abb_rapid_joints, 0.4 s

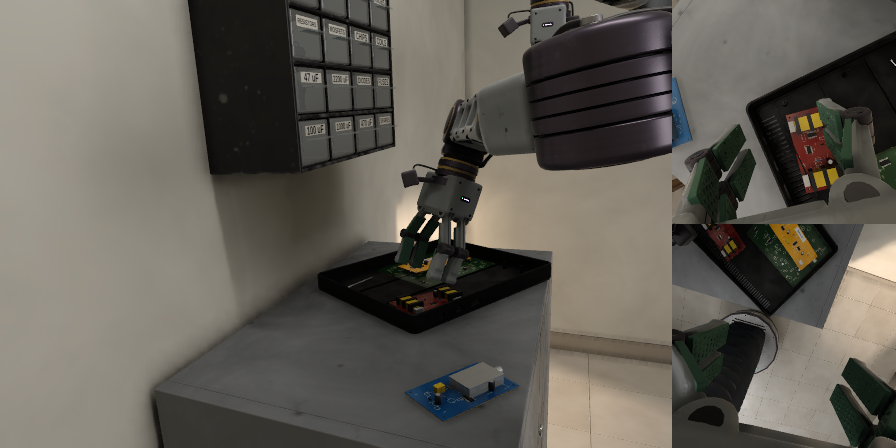R joints 127 60 -105 117 -65 98 -124, 452 -230 343, 0 0 -100, 0 -100 0, 112. L joints 82 19 -92 88 -119 96 -60, 611 49 89, 27 29 -92, 77 -64 2, 78. Torso joints 415. Camera 398 781 340, 44 -87 -22, -90 -44 -7
T_ROB_R: MoveAbsJ [127.3,60.3,-104.5,117.2,-65.5,97.8,-123.6], vmax, fine, tool0;
T_ROB_R: g_MoveTo 111.9;
T_ROB_L: MoveAbsJ [81.7,18.9,-91.8,88.4,-118.7,96.4,-59.8], vmax, fine, tool0;
T_ROB_L: g_MoveTo 78.3;
Set_torso [415.4];

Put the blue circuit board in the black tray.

T_ROB_R: MoveAbsJ [127.3,60.3,-104.5,117.2,-65.5,97.8,-123.7], vmax, fine, tool0;
T_ROB_L: MoveAbsJ [78.7,36.4,-88.3,102.0,-112.3,92.7,-61.6], vmax, fine, tool0;
T_ROB_L: g_MoveTo 81.2;
